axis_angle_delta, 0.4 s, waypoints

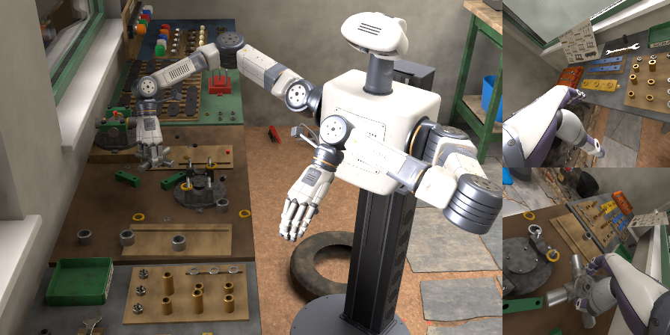R 383 -578 171, -2 -16 -99, 51 84 -15, 52, tips 15 14 125, 22 80 125, 8 81 125, -10 42 56, -22 42 51. L 477 72 301, 0 0 -100, -100 0 0, 96, tips 15 12 123, 21 -106 124, 4 -106 125, -13 -107 122, -28 -104 102. Base. Camera 1330 675 1085, -64 -56 -52, -67 75 1

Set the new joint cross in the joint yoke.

right position: -8.4 5.4 -0.4; rotation: 0.03 0.00 1.00 19.1; gripper: 3.7; thumb: 0.3 4.2 -1.4; index: 0.0 -2.3 -0.5; middle: -0.2 -2.3 -0.7; ring: 0.0 0.0 0.0; little: 0.0 0.0 0.0
left position: -0.1 0.1 0.1; rotation: -0.45 -0.89 0.07 0.1
base: 0.0 0.0 0.0
